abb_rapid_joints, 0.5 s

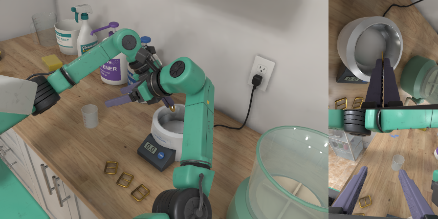R joints 79 11 -47 62 -74 90 -54, 453 109 239, -21 79 -57, 97 26 0, 61. L joints 81 23 -44 55 -103 88 56, 608 51 171, 30 -50 -81, 43 -69 59, 2. Torso joints 729. Camera 58 -377 692, 61 49 -62, 67 -74 7
T_ROB_R: MoveAbsJ [78.8,11.3,-46.8,62.0,-73.5,89.7,-54.0], vmax, fine, tool0;
T_ROB_R: g_MoveTo 60.9;
T_ROB_L: MoveAbsJ [80.8,23.1,-44.3,54.8,-102.6,87.8,56.3], vmax, fine, tool0;
T_ROB_L: g_MoveTo 1.9;
Set_torso [729.5];

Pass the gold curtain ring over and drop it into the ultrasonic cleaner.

T_ROB_R: MoveAbsJ [78.8,11.2,-46.8,61.8,-73.5,89.7,-54.1], vmax, fine, tool0;
T_ROB_L: MoveAbsJ [82.5,20.9,-45.2,51.6,-103.7,87.8,56.3], vmax, fine, tool0;
T_ROB_L: g_MoveTo 0.0;
